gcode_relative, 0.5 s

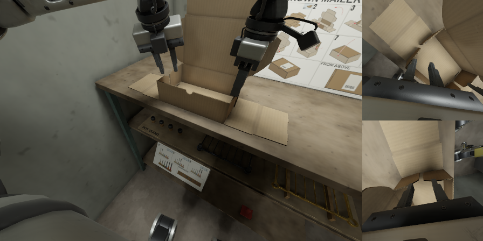R 478 -9 85, 1 6 -100, -98 18 0, 46. L 479 198 107, 31 -4 -95, 36 -92 16, 30. Base. Head 20 45. Camera 116 27 278, 67 24 -70, 34 -94 0

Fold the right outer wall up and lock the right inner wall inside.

T1 G91 G1 X0.0 Y0.0 Z0.0 A0.0 B0.0 C0.0 S45.8
T2 G91 G1 X28.6 Y16.1 Z-15.9 A10.9 B-8.6 C-26.5 S30.5
